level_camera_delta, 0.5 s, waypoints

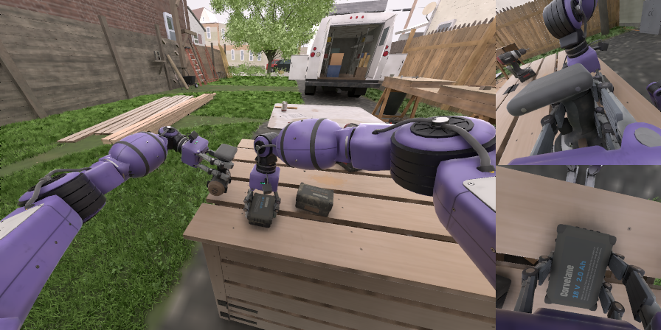R 52 455 426, -4 99 -13, -97 -1 24, 81. L -74 325 513, 90 35 -27, -31 8 -95, 37. Camera 1307, 0 52 85, 100 0 0

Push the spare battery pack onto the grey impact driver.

R501452501500500499490 L500498500501500501491
